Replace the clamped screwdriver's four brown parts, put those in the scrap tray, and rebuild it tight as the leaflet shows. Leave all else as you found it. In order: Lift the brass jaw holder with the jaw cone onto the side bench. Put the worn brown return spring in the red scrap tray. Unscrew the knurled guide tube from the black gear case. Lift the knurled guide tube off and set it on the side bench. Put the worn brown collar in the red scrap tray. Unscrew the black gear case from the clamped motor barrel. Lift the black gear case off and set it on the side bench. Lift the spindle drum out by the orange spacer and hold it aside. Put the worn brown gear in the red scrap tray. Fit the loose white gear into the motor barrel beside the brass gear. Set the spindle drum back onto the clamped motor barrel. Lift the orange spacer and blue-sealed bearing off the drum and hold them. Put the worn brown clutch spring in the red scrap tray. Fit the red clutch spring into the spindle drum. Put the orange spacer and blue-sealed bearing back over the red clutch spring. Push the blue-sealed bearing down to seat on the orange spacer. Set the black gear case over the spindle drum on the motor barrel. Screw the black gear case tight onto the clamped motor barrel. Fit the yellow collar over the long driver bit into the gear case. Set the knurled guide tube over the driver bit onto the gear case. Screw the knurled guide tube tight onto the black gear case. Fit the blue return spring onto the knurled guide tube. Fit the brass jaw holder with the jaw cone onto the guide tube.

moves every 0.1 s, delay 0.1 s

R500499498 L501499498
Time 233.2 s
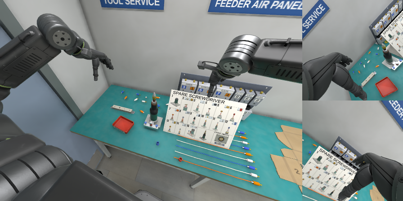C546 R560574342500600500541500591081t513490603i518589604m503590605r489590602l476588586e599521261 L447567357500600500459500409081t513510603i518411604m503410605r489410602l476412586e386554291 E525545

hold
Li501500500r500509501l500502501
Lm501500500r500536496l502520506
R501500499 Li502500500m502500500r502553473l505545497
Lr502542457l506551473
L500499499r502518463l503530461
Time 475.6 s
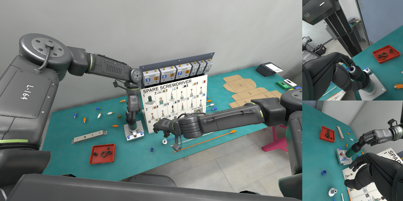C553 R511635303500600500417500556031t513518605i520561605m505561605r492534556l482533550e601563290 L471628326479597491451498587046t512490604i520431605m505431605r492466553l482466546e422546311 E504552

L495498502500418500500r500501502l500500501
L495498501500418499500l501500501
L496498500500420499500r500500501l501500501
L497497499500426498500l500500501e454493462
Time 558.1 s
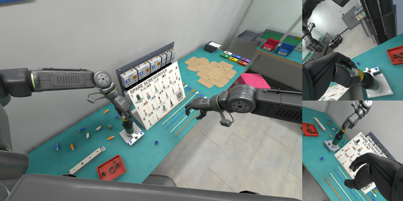C552 R547612316500600500417500556031t513518605i520561605m505561605r492534556l482533550e623546261 L466622320496600497425499567020t515476604i521445605m505443605r492465548l482465543e398550298 E504552

L504499500499579499500e567475540
L504499500499579500500e575461535
L504498499499579500500e581450527
L504498499500579501500e581451518
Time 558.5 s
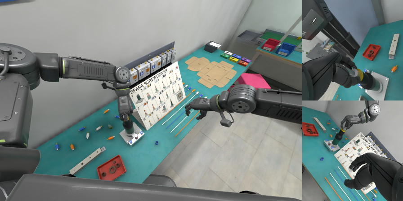C552 R547612315500600500417500556031t513518605i520561605m505561605r492534556l482533550e624546261 L466622319496600500501500600020t515477604i521446605m505444605r492465547l482465543e419540309 E504552

L503498499499572501500e568461510
L503498498499551501500t493489496m500507497r500499499
hold
hold
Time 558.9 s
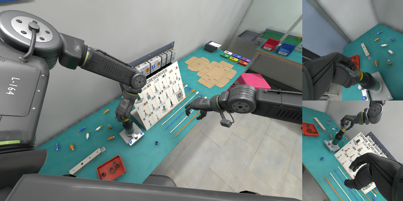C552 R547612315500600500417500556031t513518605i520561605m505561605r492534556l482533550e623546260 L466622320496600502559501581020t514477604i521445605m505443605r492464547l482465543e434530311 E504552

hold
hold
hold
L501499498t496490497m500508497
hold
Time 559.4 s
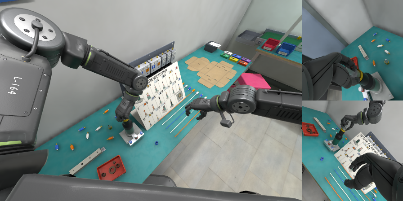C553 R547612315500600500417500556031t513518605i520561605m505561605r492534556l482533550e624546260 L466622319496600502562501579020t513477604i521446605m505443605r492464547l482465543e435530311 E504552

hold
hold
L500499499500500500500
hold
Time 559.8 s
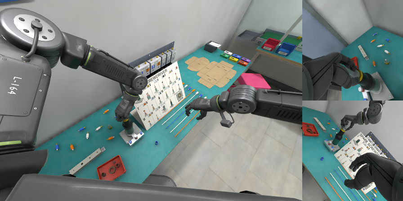C552 R547612315500600500417500556031t513518605i520561605m505561605r492534556l482533550e624546260 L465622320496600502562501579020t512477604i520446605m506443605r492464547l482465543e435530311 E504552

hold
L501499498t499489497i499504498
L500499499500500500500
hold
hold
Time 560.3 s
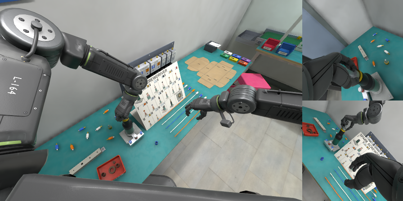C552 R547612315500600500417500556031t513518605i520561605m505561605r492534556l482533550e623546260 L465622320496600502562501578020t511477604i520447604m506443605r492464547l482465543e434530311 E504552

hold
L500499498500499500500t500490497i499504499
L503499497500497500500t500495499i499502500m500504499
L505499496500493500500t499500500i500499500m500499500
L505499497500488500500t500501500
L504499497500481500500t499502500i500499500m500499500e496503500
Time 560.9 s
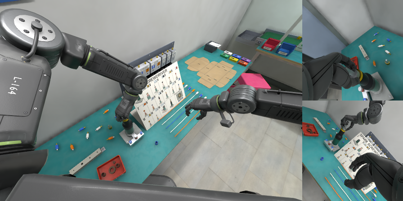C553 R547612315500600500417500556031t513518605i520561605m505561605r492534556l482533550e624546260 L466622319496600502558501582023t512478604i521444605m506441605r492464547l482465543e434531311 E504552

L502499498500464500500t499502500i500499500m500498500e485504498
L501499498500446500500t499503500i499499500m500497500
L500499500500432500500i499499499m500498500e450519491
L499500500500425500500e433530484
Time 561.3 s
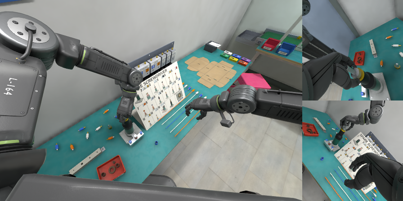C552 R547612315500600500417500556031t513518605i520561605m505561605r492534556l482533550e623546260 L466622319495600500514501599029t511481604i520441605m506439605r492464547l482465543e426533310 E504552

L498500501500423499500e423538475
L497499500499422499500e420542465
L496499500499421499500i500501500
L496498500499421499500t501501500i500499501r500500501l500500502e435525454
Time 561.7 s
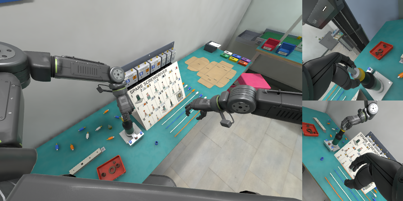C552 R547613315500600500417500556031t513518605i520561605m505561605r492534556l482533550e623546260 L466622319496600497436500577029t511482604i520442604m506439605r492464547l482465543e403544301 E504552

L497498500500421500500i500498501r500502505l500502504e445512453
L498499499500422499500e453512453
L499498499501426499500i500499500r500501503l500500502e463509458
L500498498501431498500i500499500r500500502l500500501e469515462
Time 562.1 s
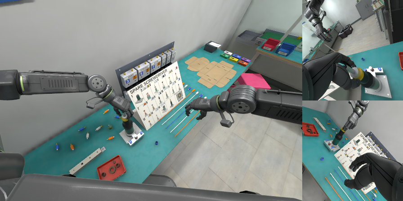C552 R547612315500600500417500556031t513518605i520561605m505561605r492534556l482533550e623546261 L465622320498600495400498503031t512482604i520439605m506439605r492466551l481466547e388547287 E504552

Re500500501 L501497497501435498500l501500501e477519469
L502498497501437497500r500500502
L501498499501435498500
L501497501502429498500l500500501
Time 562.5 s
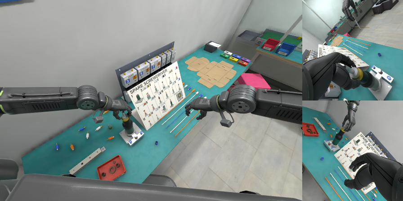C552 R547612315500600500417500556031t513518605i520561605m505561605r492534556l482533550e624546261 L465623319501600495416498446031t512482604i520439605m506438605r492466553l482466548e382552280 E504552

L501496502503429498500
L501496502504433498500m499500500l500501501e521521527
L502497501503440499500e530509539
L504498499502448499500r500500501e544475554
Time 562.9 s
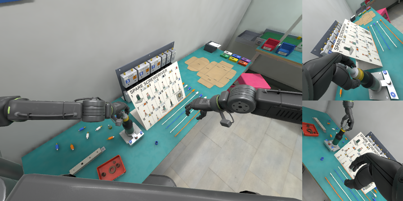C552 R547612315500600500417500556031t513518605i520561605m505561605r492534556l482533550e623546261 L466622319505600498481499402032t512482604i520439605m505438605r492466554l482467549e386560285 E504552

L503499499501456500500l500500501e562439561
L500498500501461502500r500500501e571422557
L495498502501463503500e576422545
L493498502501461503500e576434533
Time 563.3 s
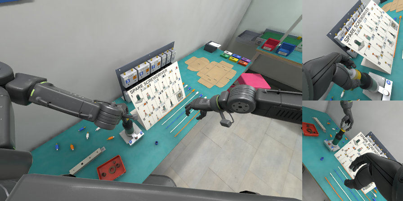C552 R547612315500600500417500556031t513518605i520561605m505561605r492534556l482533550e623546260 L467622319507600501525499403032t512483604i520439605m505438606r492466555l482467550e404542302 E504552

L494498501500451503500e584444526
L495498500500442503500e587452519
L497498500500452503500e569466511
L499497500501469503500
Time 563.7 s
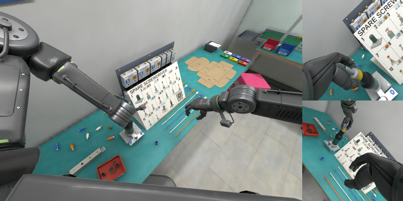C552 R547613315500600500417500556031t513518605i520561605m505561605r492534556l482533550e623546261 L466623319505600503566499425032t512483604i520439605m505438606r492466555l482467550e423530308 E504552

hold
hold
hold
L498500499
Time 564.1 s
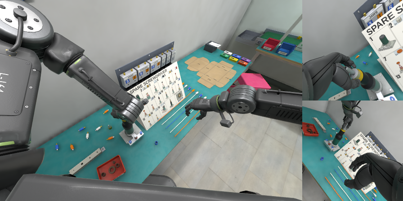C552 R547613315500600500417500556031t513518605i520561605m505561605r492534556l482533550e623546261 L466622319502600504579501438032t512483604i520439605m505438606r492466555l482467550e433525309 E504552

Lt501498501i500503500m500503500
L499500499500503500500t501496501i500505500m500506500e502496499
L498500499500506500500t501496500i500505500e502493498
L498499499500511500500t500494500i500505500m500506500
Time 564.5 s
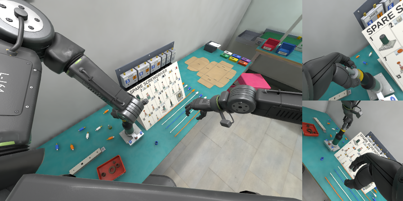C552 R547613315500600500417500556031t513518605i520561605m505561605r492534556l482533550e623546260 L466622319502600504577501436024t513479605i520443605m505442606r492466555l482467550e434524309 E504552

L498499499500518500500t500495500i500505500m500501500
L499499500500535500500t500496499i499502499m500502499
L498500500500554499500t500492498i499504499m500504498r500500499l501500499e448507487
L498500500500568499500t501486496i499505498m500507497r500500497l501500498e414524477
